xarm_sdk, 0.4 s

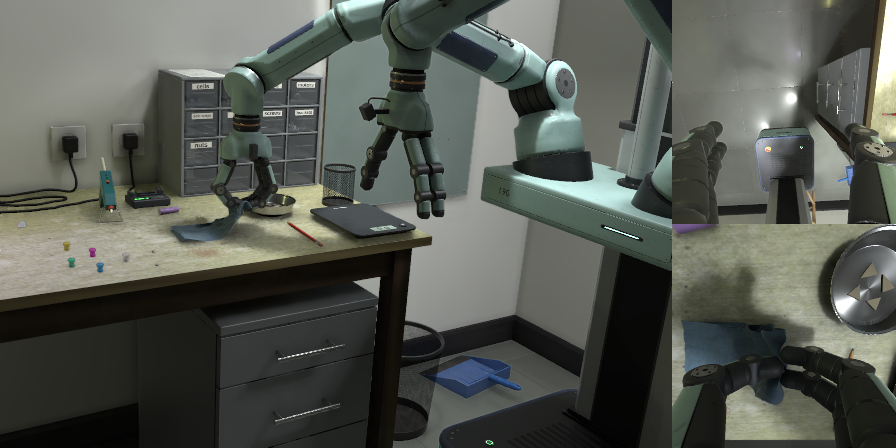R 665 -487 49, 0 0 -100, -100 7 0, 0, tips 0 -12 158, 15 5 159, -15 6 159. L 605 -22 200, 0 0 -100, 0 -100 0, 152, tips 0 92 177, 15 -91 178, -15 -91 178. Camera 1405 999 532, -53 -80 -29, -84 54 6
right.set_servo_cartesian([665.4, -486.8, 48.8, -180.0, 0.2, -93.9])
right.set_gripper_position(0)
right.move_thumb(0.0, -12.1, 157.7)
right.move_index(15.2, 5.0, 159.5)
right.move_middle(-15.2, 5.8, 159.3)
left.set_servo_cartesian([604.8, -21.5, 199.7, -180.0, 0.0, 0.0])
left.set_gripper_position(850)
left.move_thumb(0.0, 92.0, 176.6)
left.move_index(15.2, -90.6, 178.0)
left.move_middle(-15.2, -90.6, 178.0)

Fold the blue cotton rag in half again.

right.set_servo_cartesian([712.2, -490.3, 69.4, -180.1, 0.2, -93.9])
right.move_thumb(0.0, -8.7, 156.4)
right.move_index(15.2, 2.0, 157.6)
right.move_middle(-15.2, 2.9, 157.8)
left.set_servo_cartesian([604.8, -21.4, 199.7, -180.0, 0.0, 0.0])
